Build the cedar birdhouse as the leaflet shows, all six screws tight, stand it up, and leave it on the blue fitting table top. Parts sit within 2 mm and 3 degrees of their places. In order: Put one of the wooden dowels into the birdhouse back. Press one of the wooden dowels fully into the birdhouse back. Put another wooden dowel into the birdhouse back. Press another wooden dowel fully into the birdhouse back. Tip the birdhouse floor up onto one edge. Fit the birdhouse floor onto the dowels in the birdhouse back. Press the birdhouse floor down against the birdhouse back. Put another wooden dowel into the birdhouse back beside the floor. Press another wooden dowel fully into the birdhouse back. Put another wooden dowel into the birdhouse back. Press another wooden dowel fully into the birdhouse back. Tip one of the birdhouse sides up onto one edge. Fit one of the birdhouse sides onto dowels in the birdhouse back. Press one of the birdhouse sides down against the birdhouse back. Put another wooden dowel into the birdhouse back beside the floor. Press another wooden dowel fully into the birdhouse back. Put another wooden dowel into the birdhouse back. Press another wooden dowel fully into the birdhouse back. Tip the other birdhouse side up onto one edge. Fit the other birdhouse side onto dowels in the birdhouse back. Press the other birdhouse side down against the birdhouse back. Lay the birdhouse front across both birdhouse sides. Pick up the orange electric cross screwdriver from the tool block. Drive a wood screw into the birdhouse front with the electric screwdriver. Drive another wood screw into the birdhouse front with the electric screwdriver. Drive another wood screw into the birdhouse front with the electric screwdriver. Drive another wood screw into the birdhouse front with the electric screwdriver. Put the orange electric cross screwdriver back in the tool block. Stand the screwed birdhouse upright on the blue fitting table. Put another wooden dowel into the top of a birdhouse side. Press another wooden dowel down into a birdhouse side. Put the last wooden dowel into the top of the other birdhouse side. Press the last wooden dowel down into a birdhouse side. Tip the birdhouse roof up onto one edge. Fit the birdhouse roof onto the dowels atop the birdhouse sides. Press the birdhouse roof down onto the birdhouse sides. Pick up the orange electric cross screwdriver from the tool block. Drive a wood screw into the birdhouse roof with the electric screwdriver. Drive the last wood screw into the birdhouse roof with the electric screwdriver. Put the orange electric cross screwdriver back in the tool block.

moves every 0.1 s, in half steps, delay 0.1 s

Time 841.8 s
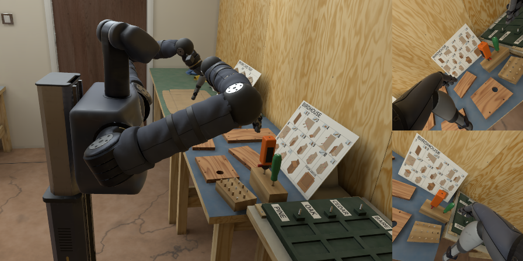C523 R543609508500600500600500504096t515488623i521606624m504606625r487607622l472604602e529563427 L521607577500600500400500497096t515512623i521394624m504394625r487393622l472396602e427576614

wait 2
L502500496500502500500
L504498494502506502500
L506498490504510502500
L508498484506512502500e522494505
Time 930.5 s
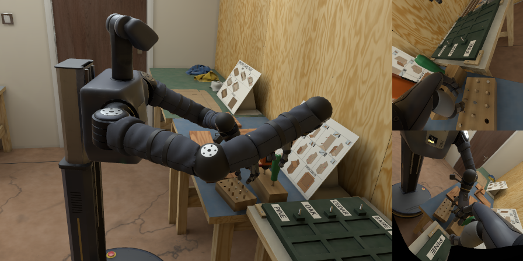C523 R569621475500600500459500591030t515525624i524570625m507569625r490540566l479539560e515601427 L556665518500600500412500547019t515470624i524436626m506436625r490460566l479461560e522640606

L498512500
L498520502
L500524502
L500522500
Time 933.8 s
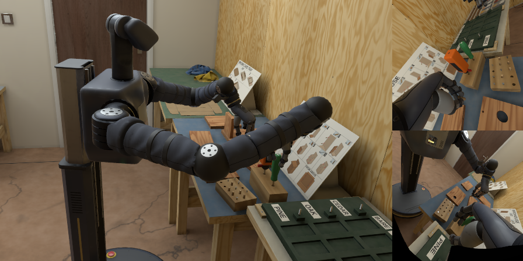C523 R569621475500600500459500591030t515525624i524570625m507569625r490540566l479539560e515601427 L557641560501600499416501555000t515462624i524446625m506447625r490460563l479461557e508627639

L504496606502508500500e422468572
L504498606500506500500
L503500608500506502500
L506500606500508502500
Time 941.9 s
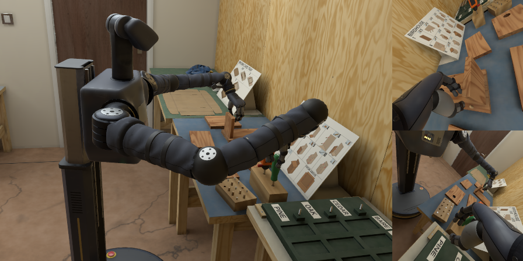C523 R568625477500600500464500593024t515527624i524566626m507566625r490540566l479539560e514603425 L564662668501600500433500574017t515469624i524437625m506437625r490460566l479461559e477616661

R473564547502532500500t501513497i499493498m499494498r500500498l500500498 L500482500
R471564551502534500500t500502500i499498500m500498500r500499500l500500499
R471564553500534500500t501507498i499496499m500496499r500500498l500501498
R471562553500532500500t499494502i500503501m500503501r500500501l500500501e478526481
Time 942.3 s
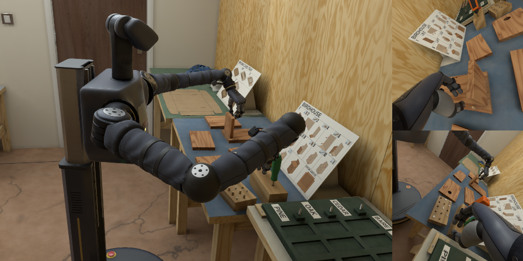C523 R562638487500600500486500599010t516536623i523561624m506561624r490540565l479539559e509612419 L564658668500600500433500574017t515469624i524437625m506437625r490460566l479461559e477615662

R471562553502532500500i501503501l500500501e480522484
R471566549502532500500m500503501
R473570547502532500500
R475568543500532500500
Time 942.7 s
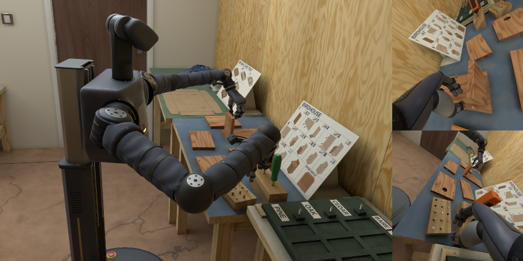C523 R556651499500600500510500600018t515531624i524564626m506564625r490540566l479539559e505617417 L564658668500600500433500574017t515469624i524437625m506437625r490460566l479461559e478615662

R479558536500526498500
R483544526502518498500
R490524514502510500500
R496506504500504500500
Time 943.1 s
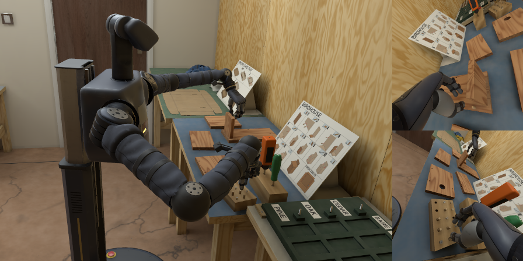C523 R552664506500600500529500596019t515530625i524564626m506564625r490540566l479539560e504623417 L565658668500600500433500574017t515469624i524437625m506437625r490460566l479461559e478615662

hold
R500500500
hold
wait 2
R500508500
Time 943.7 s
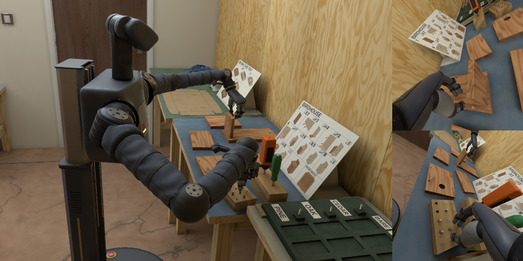C523 R551665507500600500530500595019t515530625i524564626m506564625r490540566l479539560e504623417 L565658668500600500433500574017t515469624i524437625m506437625r490460566l479461559e478615662

R500514502
R500520502
R500524502
R500522500
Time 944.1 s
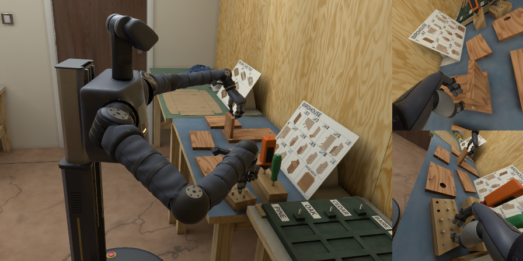C523 R551668507500600500530500595019t515530625i524564626m506564625r490540566l479539560e503624417 L565658668500600500433500574017t515469624i524437625m506437625r490460566l479461559e478615662

R500518500
R500510500
hold
hold
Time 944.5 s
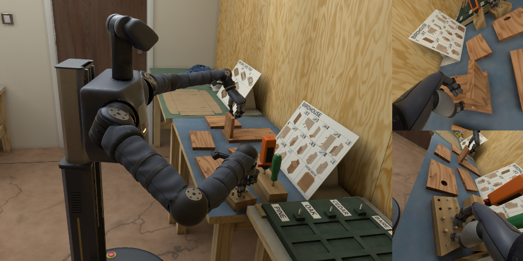C523 R551671507500600500530500595019t515530625i524564626m506564625r490540566l479539560e503626417 L564658668500600500433500574017t515469624i524437625m506437625r490460566l479461559e478615662

Rt500507500i500494500m500495500
hold
Rt500507500i500494500m500495500
Rt500506500i500493500m500495500
Rt500505500i500494500m500495500
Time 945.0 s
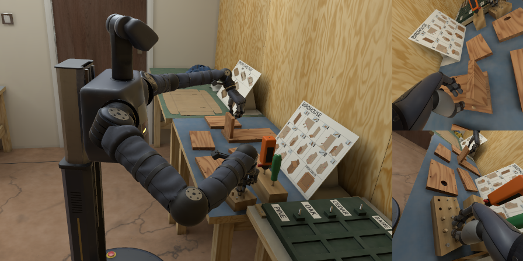C523 R551671507500600500530500595006t515537625i524558626m506559625r490540566l479539560e503626417 L565658668500600500433500574017t515469624i524437625m506437625r490460566l479461559e478615662

Rt500506499i500494499m500495500
R500498500t500502499m500495500
R500492500t501505498i499497499m500499499r500500499l500500499
R500482500r500500498l500501498
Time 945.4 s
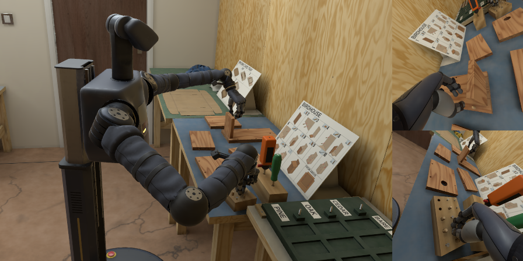C523 R551671507500600500530500595000t515540625i525552626m506554626r490540566l479539559e503626417 L565658668500600500433500574017t515469624i524437625m506437625r490460566l479461559e478615662

R500472500
R500464498r500500498
R500458498
R500452500
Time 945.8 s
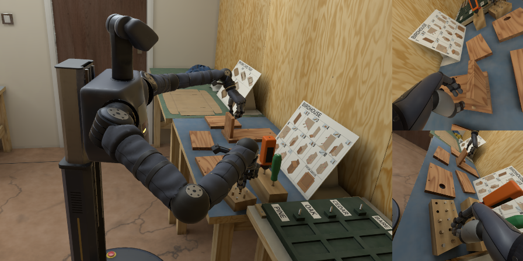C523 R551664507500600500530500595000t515541624i524553626m506555625r490540564l478540558e504624417 L565658668500600500433500574017t515469624i524437625m506437625r490460566l479461559e478615662

R498450500e508472498
R498448500
R500448500
R500446500
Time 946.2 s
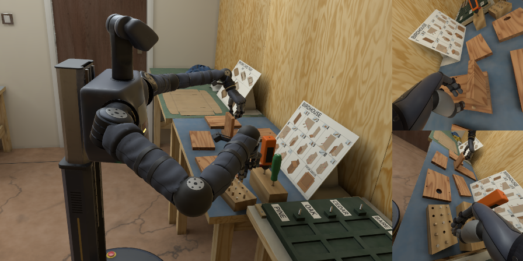C523 R551654507500600500530500595000t515541624i524553626m506555625r490540563l478540558e505619417 L564658668500600500433500574017t515469624i524437625m506437625r490460566l479461559e478615662

R500446500
R500446500
R500446500
R500448500
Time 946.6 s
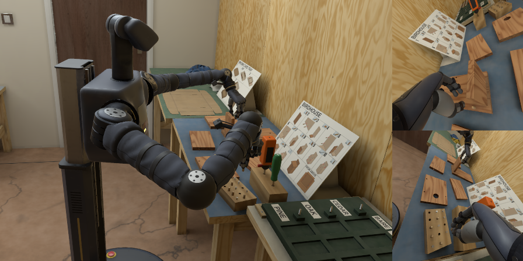C523 R551642507500600500530500595000t515541624i524553626m506555625r490540563l478540558e507614417 L565658668500600500433500574017t515469624i524437625m506437625r490460566l479461559e478615662

R500450500
R500454500
R500462498
R500476498
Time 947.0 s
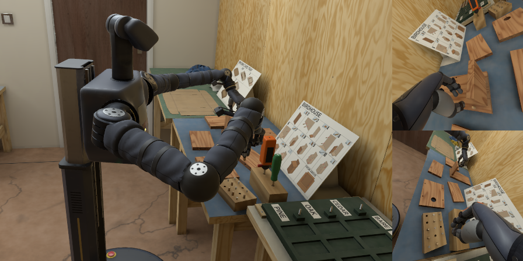C523 R551632507500600500530500595000t515541624i524553626m506555625r490540563l478540558e508609418 L565658668500600500433500574017t515469624i524437625m506437625r490460566l479461559e478615662

R500490500
R500498500
hold
hold
B500500502
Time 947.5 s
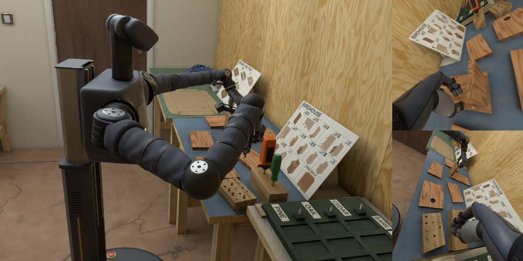C523 R551630507500600500530500595000t515541624i524553626m506555625r490540563l478540558e509608419 L565658668500600500433500574017t515469624i524437625m506437625r490460566l479461559e478615662

B501500508
B503500518
B505500529
R500500504 L498500504 B506500538
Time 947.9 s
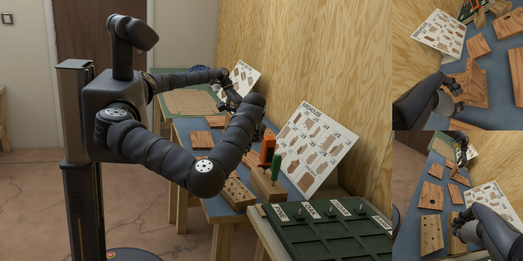C523 R553630511500600500527500596000t515541624i524553626m506555625r490540563l478540558e512608421 L560658672500600500431500572017t515469624i524437625m506437625r490460566l479461559e475615663

B508500546
B509500554
L498500500 B510501561
R502500502 B511501568
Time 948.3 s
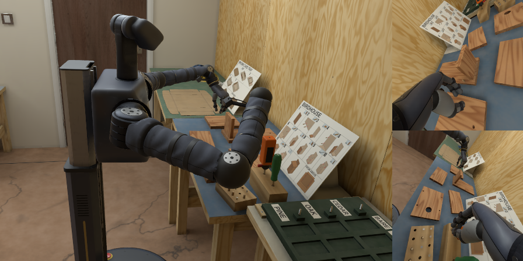C523 R557630529500600500513500599000t515541624i524553626m506555625r490540563l478540558e529608432 L542658690500600500421500561017t515469624i524437625m506437625r490460566l479461559e460615667

L498500502 B512501573
B513501577
B514501580
L498500500 B514501582
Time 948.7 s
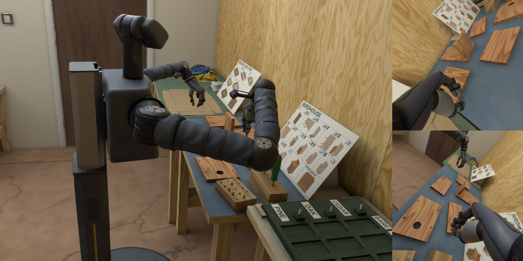C523 R560630557500600500491500600000t515541624i524553626m506555625r490540563l478540558e552608455 L509658710500600500410500543017t515469624i524437625m506437625r490460566l479461559e435615670

B514501583
B513501584
B513501582
B513501580
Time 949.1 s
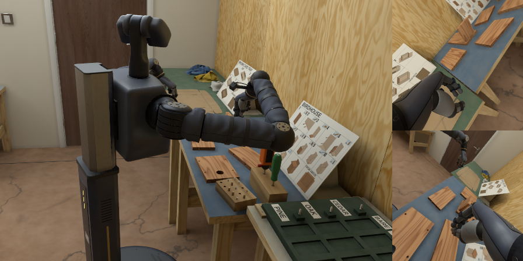C523 R555630588500600500467500594000t515541624i524553626m506555625r490540563l478540558e572608487 L468658724500600500402500519017t515469624i524437625m506437625r490460566l479461559e406615667

B513501576
B512501571
B511501565
B510501558
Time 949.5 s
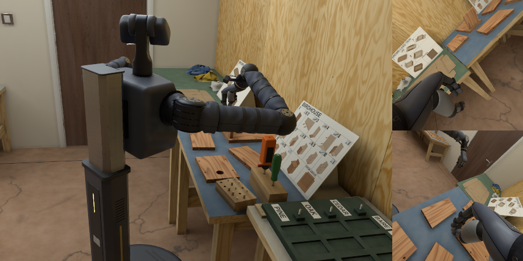C523 R544630614500600500447500585000t515541624i524553626m506555625r490540563l478540558e583608520 L430658728501600500400501498017t515469624i524437625m506437625r490460566l479461559e381615658

L502498500 B509501551
B507501542
R502500498 B505500534
L502498498 B504500524
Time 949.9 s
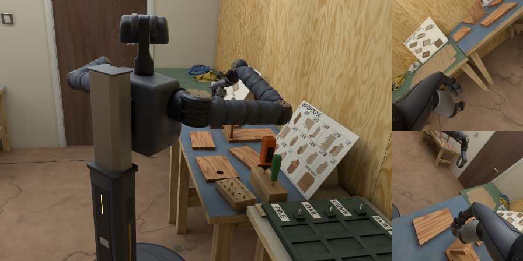C523 R535630629500600500436500576000t515541624i524553626m506555625r490540563l478540558e587608544 L405658726500600500401500483017t515469624i524437625m506437625r490460566l479461559e366615649

L502498498 B503500515
R502500496 L504500500
L504500500
hold
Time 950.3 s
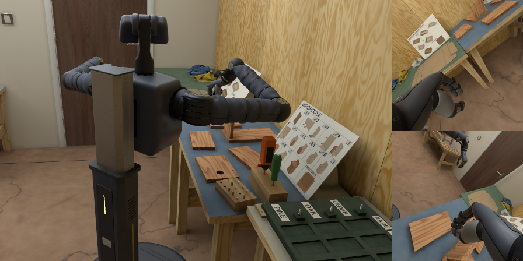C523 R532630632500600500433500574000t515541624i524553626m506555625r490540563l478540558e587608551 L399658725500600500402501480017t515469624i524437625m506437625r490460566l479461559e361615646

hold
hold
R502500502
R518500512500508500500
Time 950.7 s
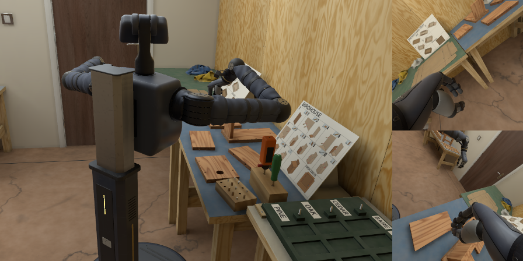C523 R532630632500600500433500574000t515541624i524553626m506555625r490540563l478540558e587608551 L399658724500600500402500480017t515469624i524437625m506437625r490460566l479461559e361615646

R535500527500516500500
R553500543500524500500
R567500554500530500500
R573500558500534500500
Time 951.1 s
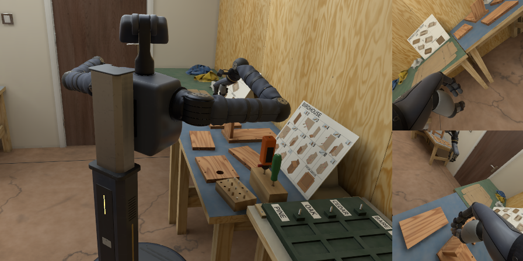C523 R540630639500600500443500582000t515541624i524553626m506555625r490540563l478540558e587608552 L399658724500600500402500480017t515469624i524437625m506437625r490460566l479461559e361615646

R577500560500536500500
R577500560502536498500
R577500560502536498500e489486528
R575500560500536500500e487482532
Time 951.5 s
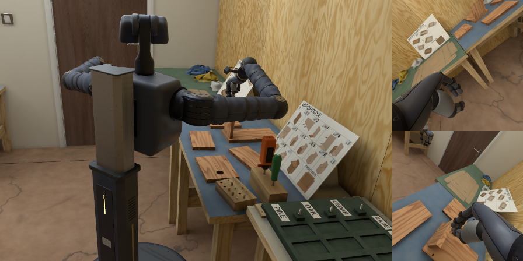C523 R557630652500600500466500594000t515541624i524553626m506555625r490540563l478540558e585606556 L399658724500600500402500480017t515469624i524437625m506437625r490460566l479461559e361615646

R573504560500534500500e485484532
R567522554502530498500
R559538547502528498500
R547562537500522498500
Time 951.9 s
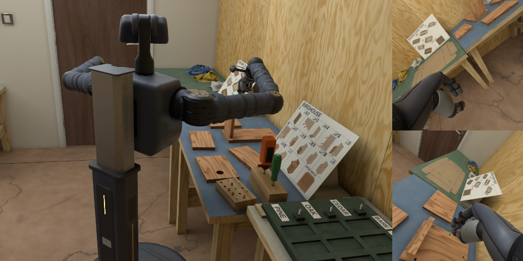C523 R571633664499600500489500599000t515541624i524553626m506555625r490540563l478540558e582604563 L399658725500600500402500480017t515469624i524437625m506437625r490460566l479461559e361615646

R537578531500518498500
R533590527502516498500
R531592527502514500500
R531592525502514500500
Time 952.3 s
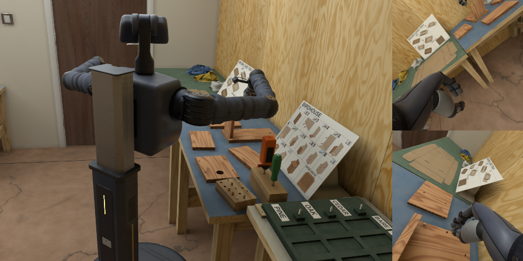C523 R579649670500600500503500600000t515541624i524553626m506555625r490540563l478540558e579610567 L399658725500600500402500480017t515469624i524437625m506437625r490460566l479461559e361615646

R529588523500514498500
R524574519500512498500
R518554514502510500500e486516516
R510528508
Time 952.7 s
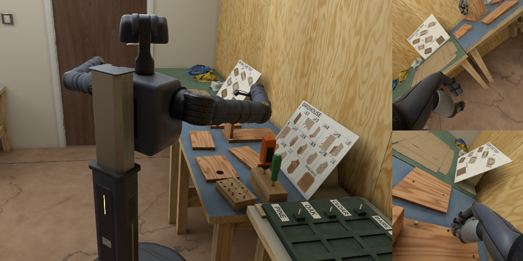C523 R585666675499600500512500599000t515541624i524553626m506555625r490540563l478540558e575618572 L400658725500600500402500480017t515469624i524437625m506437625r490460566l479461559e361615646

R504508502
R500500500500500498500
hold
hold
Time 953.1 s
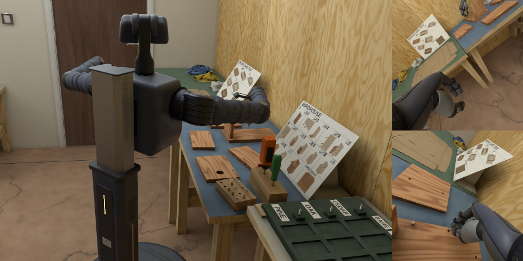C523 R586669676500600500514500599000t515541624i524553626m506555625r490540563l478540558e574618573 L399658724500600500402500480017t515469624i524437625m506437625r490460566l479461559e361615646

hold
hold
R498506498
R498512498
R498514500
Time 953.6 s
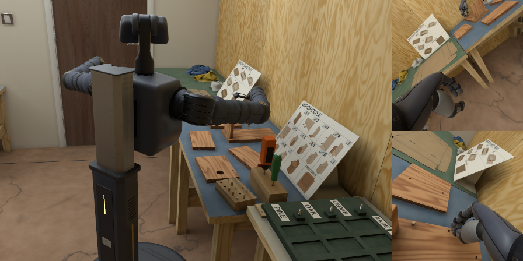C523 R586669676500600500514500599000t515541624i524553626m506555625r490540563l478540558e574619573 L399658724500600500402500480017t515469624i524437625m506437625r490460566l479461559e361615646

R498512500
R498510500
R500508498
R500508500
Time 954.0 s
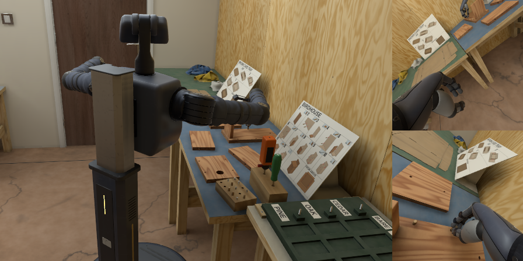C523 R585672676500600500514500599000t515541624i524553626m506555625r490540563l478540558e573620573 L399658725500600500402500480017t515469624i524437625m506437625r490460566l479461559e361615646

R500508500
hold
hold
hold
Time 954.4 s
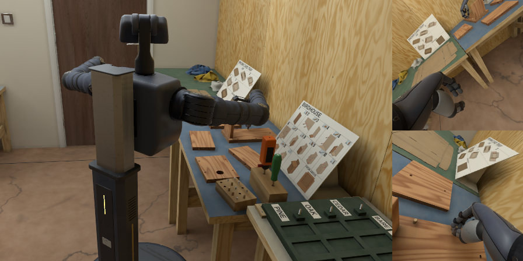C523 R586673676500600500514500599000t515541624i524552626m506555625r490540563l478540558e573621573 L399658724500600500402500480017t515469624i524437625m506437625r490460566l479461559e361615646

hold
hold
Rt500503500i500500499m500500499l501500499
Rt500498500i500504500m500503500r500500501l501500500
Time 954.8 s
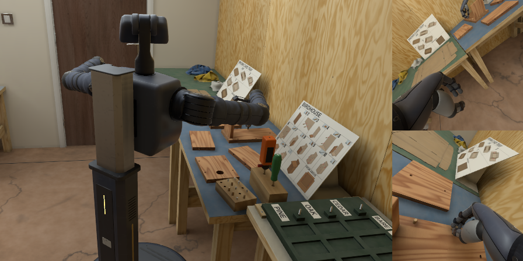C523 R586673676500600500514500599000t515541624i524552626m506555625r490540563l478540558e573621573 L399658724500600500402500480017t515469624i524437625m506437625r490460566l479461559e361615646

Rt500492500i501509500m500506500r500500502l500500501
Rt500491500i501510501m500507501l500500502
Rt500492500i500508500r500500502
Ri499503500
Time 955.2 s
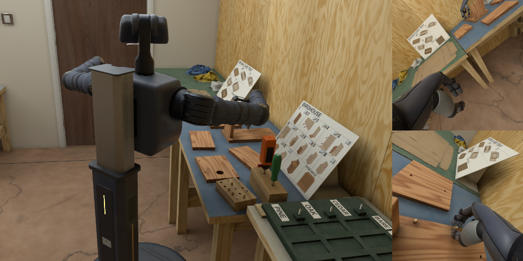C523 R585673676500600500514500599013t515533625i525561626m506561625r490540565l479540559e573621573 L399658725500600500402500480017t515469624i524437625m506437625r490460566l479461559e361615646

Rl500499501
hold
R500490500
R500470500
R502464508
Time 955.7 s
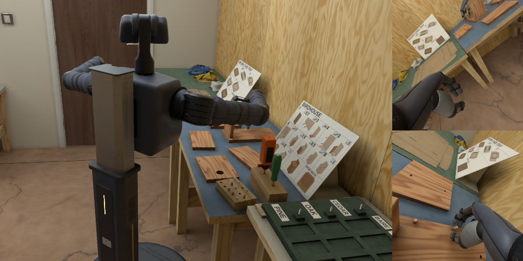C523 R585673676500600500514500599017t515531624i524563625m506563625r490540566l478539560e573620573 L399658725500600500402500480017t515469624i524437625m506437625r490460566l479461559e361615646

R505480522
R505502526
R504516516
R502524504
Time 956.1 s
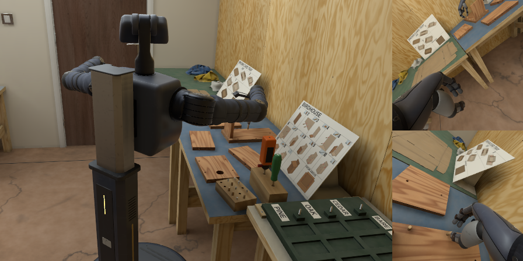C523 R586669679500600500514500599017t515530624i524563625m506563625r490540566l478539560e570618577 L399658724500600500402500480017t515469624i524437625m506437625r490460566l479461559e361615646

R500528498
R500532498t501501500
R502540500
R502540500
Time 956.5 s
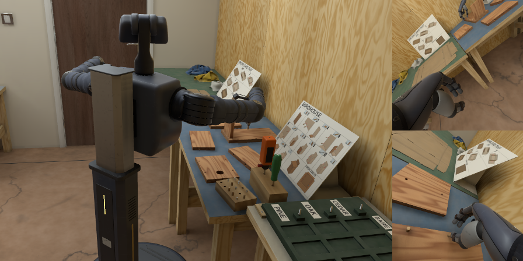C523 R586671680500600501514499599016t514531624i524563625m506563625r490540566l478539560e569619578 L399658724500600501402501480017t515469624i524437625m506437625r490460566l479461559e361615646

hold
Rt502500501
R504534500
Rt503499501
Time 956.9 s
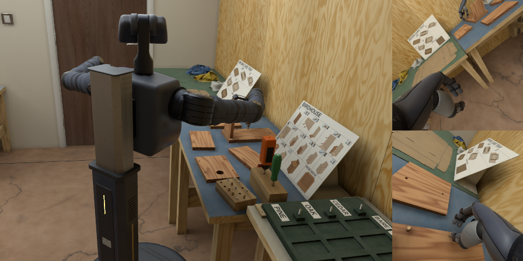C523 R586672680500600501514499599016t514531624i524563625m506563625r490540566l478539560e568620579 L399658724501600501402501480017t515469624i524437625m506437625r490460566l479461559e361615646

hold
hold
R502510498t503499501
R502484498
